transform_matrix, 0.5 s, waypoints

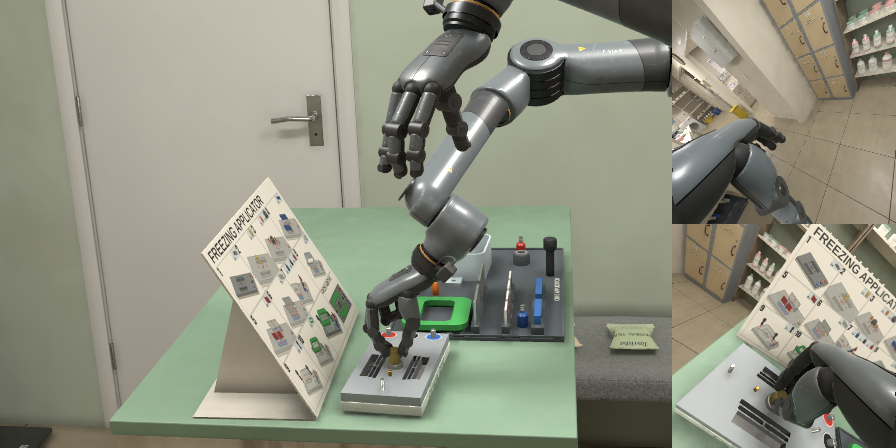R 644 -23 68, 1 0 -100, 96 -27 1, 9, tips 17 33 124, 25 58 125, 6 59 124, -14 42 56. L 602 337 463, 0 0 -100, -71 -70 0, 96, tips 17 13 122, 29 -106 123, 6 -107 125, -18 -107 121. Camera 682 1517 748, 2 -96 -29, -100 0 -7
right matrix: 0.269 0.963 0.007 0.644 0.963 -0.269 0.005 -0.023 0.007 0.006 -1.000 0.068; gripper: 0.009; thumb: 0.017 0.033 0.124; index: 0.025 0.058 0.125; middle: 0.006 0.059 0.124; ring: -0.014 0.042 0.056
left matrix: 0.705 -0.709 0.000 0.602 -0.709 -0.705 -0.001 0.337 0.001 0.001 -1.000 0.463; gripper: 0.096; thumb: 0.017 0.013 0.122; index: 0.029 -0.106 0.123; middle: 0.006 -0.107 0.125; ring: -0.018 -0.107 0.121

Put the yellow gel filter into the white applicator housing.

right matrix: 0.269 0.963 0.008 0.643 0.963 -0.269 0.005 -0.022 0.007 0.007 -1.000 0.059; gripper: 0.000; thumb: 0.018 0.045 0.120; index: 0.024 0.052 0.123; middle: 0.006 0.053 0.122; ring: -0.013 0.042 0.056
